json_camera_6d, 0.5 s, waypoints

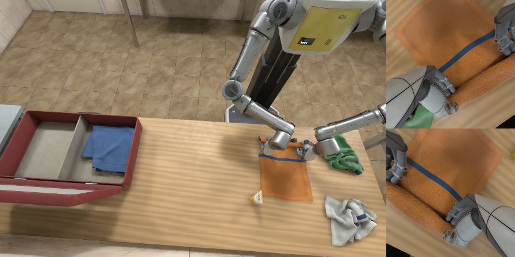R 448 84 1167, 10 -38 92, -10 91 39, 24, tips 15 31 134, 25 71 135, 6 71 135, -11 69 132. L 641 109 1156, 9 -38 92, 9 -92 -39, 25, tips 15 -30 134, 25 -71 135, 7 -71 135, -11 -69 131. Base. Camera 1117, 1 -45 -89
{"right": {"position": [0.448, 0.084, 1.167], "rotation": [0.990, 0.128, -0.053, -0.097, 0.914, 0.394], "gripper": 0.024, "thumb": [0.015, 0.031, 0.134], "index": [0.025, 0.071, 0.135], "middle": [0.006, 0.071, 0.135], "ring": [-0.011, 0.069, 0.132]}, "left": {"position": [0.641, 0.109, 1.156], "rotation": [-0.991, -0.121, 0.050, 0.092, -0.916, -0.391], "gripper": 0.025, "thumb": [0.015, -0.030, 0.134], "index": [0.025, -0.071, 0.135], "middle": [0.007, -0.071, 0.135], "ring": [-0.011, -0.069, 0.131]}, "base": [0.000, 0.000, 0.000]}

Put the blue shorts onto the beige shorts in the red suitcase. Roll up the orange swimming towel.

{"right": {"position": [0.447, 0.085, 1.165], "rotation": [0.990, 0.128, -0.053, -0.097, 0.914, 0.394], "gripper": 0.022, "thumb": [0.015, 0.032, 0.135], "index": [0.025, 0.069, 0.136], "middle": [0.007, 0.070, 0.135], "ring": [-0.011, 0.070, 0.132]}, "left": {"position": [0.642, 0.110, 1.155], "rotation": [-0.991, -0.121, 0.051, 0.092, -0.916, -0.391], "gripper": 0.021, "thumb": [0.015, -0.032, 0.134], "index": [0.025, -0.070, 0.135], "middle": [0.007, -0.070, 0.135], "ring": [-0.011, -0.070, 0.132]}, "base": [0.000, 0.000, 0.000]}
